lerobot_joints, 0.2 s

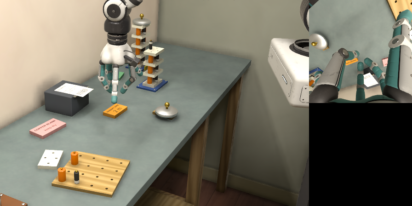R joints 7 42 96 0 42 6, 620 -74 151, -1 0 -100, 97 -23 -1, 22, tips 0 -18 147, 109 -35 132, 11 15 147, -11 16 147, -113 -37 129. Torso joints 778. Camera 437 1116 673, 5 -90 -43, -100 -8 5
{"j1.pos": 7.5, "j2.pos": 42.4, "j3.pos": 96.0, "j4.pos": -0.3, "j5.pos": 41.9, "j6.pos": 5.9, "grip.pos": 14, "thumb_x.pos": 0.0, "thumb_y.pos": -18.4, "thumb_z.pos": 146.8, "index_x.pos": 109.4, "index_y.pos": -35.4, "index_z.pos": 132.4, "middle_x.pos": 10.7, "middle_y.pos": 15.3, "middle_z.pos": 146.8, "ring_x.pos": -11.4, "ring_y.pos": 15.7, "ring_z.pos": 147.0, "little_x.pos": -113.0, "little_y.pos": -36.7, "little_z.pos": 129.0, "t1.pos": 778.4}

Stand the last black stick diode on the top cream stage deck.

{"j1.pos": 2.1, "j2.pos": 43.9, "j3.pos": 95.1, "j4.pos": 0.2, "j5.pos": 41.0, "j6.pos": 10.4, "grip.pos": 14, "thumb_x.pos": 0.0, "thumb_y.pos": -18.3, "thumb_z.pos": 146.8, "index_x.pos": 113.0, "index_y.pos": -36.5, "index_z.pos": 128.7, "middle_x.pos": 10.6, "middle_y.pos": 15.2, "middle_z.pos": 146.8, "ring_x.pos": -11.4, "ring_y.pos": 15.6, "ring_z.pos": 147.1, "little_x.pos": -112.9, "little_y.pos": -36.3, "little_z.pos": 128.9, "t1.pos": 778.4}
